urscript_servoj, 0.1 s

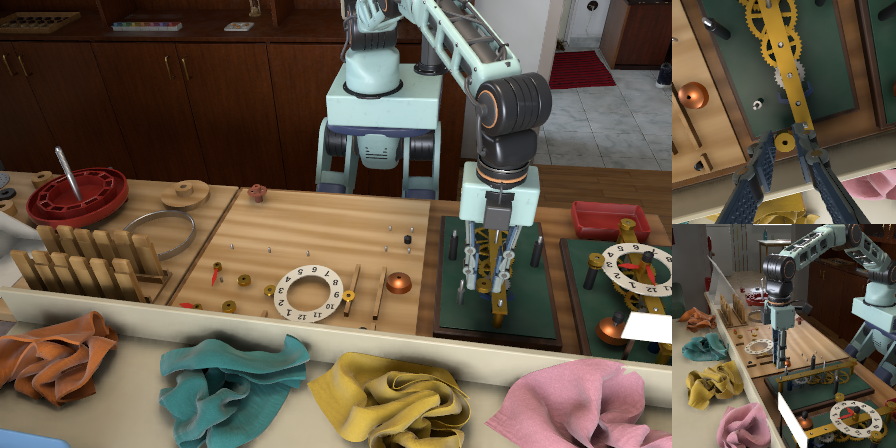R joints -17 58 15 49 -13 74 -149, 641 264 124, 0 0 -100, 3 100 0, 24. Torso joints 312. Base. Camera 1243 196 681, -77 -20 -61, -21 98 -6
servoj([-0.3029, 1.0154, 0.2584, 0.8572, -0.2290, 1.2950, -2.6033])
rq_move(211)
set_torso([0.312])
set_base([0.000, 0.000, 0.0000])

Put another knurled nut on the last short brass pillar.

servoj([-0.3292, 1.0765, 0.3005, 0.7717, -0.2744, 1.3257, -2.8102])
rq_move(231)
set_base([0.000, 0.000, -0.0003])
